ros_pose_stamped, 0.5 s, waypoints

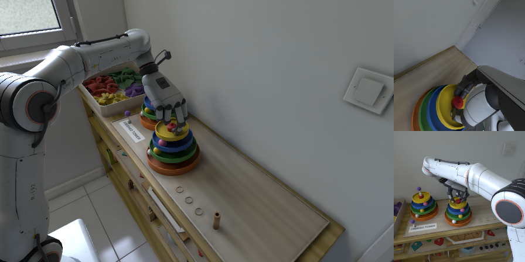R 572 181 167, 0 0 -100, 12 -99 0, 35, tips 20 39 176, 34 94 178, 8 95 178, -14 61 79, -31 59 72. Base. Camera 215 -412 663, 49 62 -61, 79 -61 2
pose: {position: {x: 0.5716, y: 0.1812, z: 0.1671}, orientation: {x: -0.998, y: -0.062, z: 0.001, w: 0.001}}
gripper: {position: 0.0347}
thumb: {thumb_x: 0.0197, thumb_y: 0.0387, thumb_z: 0.1764}
index: {index_x: 0.0335, index_y: 0.0939, index_z: 0.1776}
middle: {middle_x: 0.0081, middle_y: 0.0955, middle_z: 0.1780}
ring: {ring_x: -0.0141, ring_y: 0.0611, ring_z: 0.0793}
little: {little_x: -0.0311, little_y: 0.0591, little_z: 0.0722}
base: {forward: 0.0000, left: 0.0000, turn_left: 0.000}

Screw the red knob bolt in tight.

pose: {position: {x: 0.5700, y: 0.1814, z: 0.1703}, orientation: {x: -0.871, y: -0.492, z: 0.000, w: 0.000}}
gripper: {position: 0.0430}
thumb: {thumb_x: 0.0203, thumb_y: 0.0341, thumb_z: 0.1764}
index: {index_x: 0.0336, index_y: 0.0982, index_z: 0.1776}
middle: {middle_x: 0.0092, middle_y: 0.0993, middle_z: 0.1780}
ring: {ring_x: -0.0140, ring_y: 0.0578, ring_z: 0.0913}
little: {little_x: -0.0304, little_y: 0.0565, little_z: 0.0816}
base: {forward: -0.0001, left: 0.0000, turn_left: 0.000}
